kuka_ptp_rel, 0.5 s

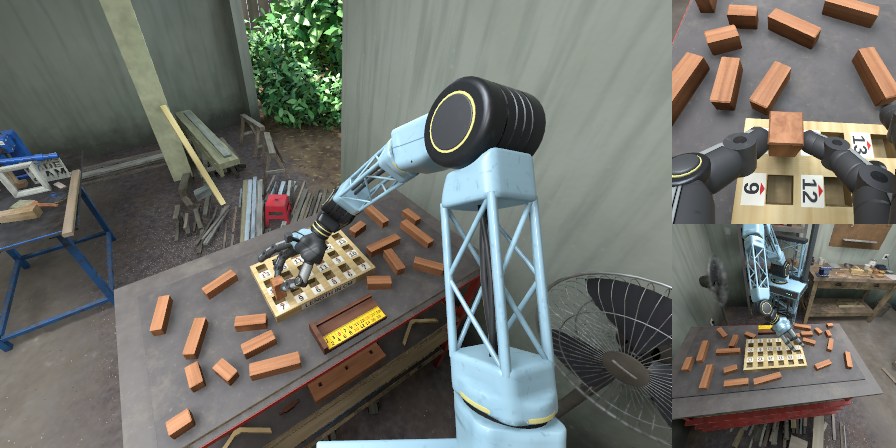R joints 4 41 26 106 35 52 -38, 587 348 125, -35 61 -71, 86 51 1, 25, tips 0 -24 175, 30 95 176, 0 24 177, -30 95 177. Torso joints 492. Base. Camera 25 202 822, 76 -1 -65, -2 -100 0

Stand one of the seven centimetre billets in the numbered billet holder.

PTP_REL {A1 0.24, A2 0.42, A3 0.52, A4 1.21, A5 0.86, A6 -2.44, A7 -1.33}
GRIP(10.3)
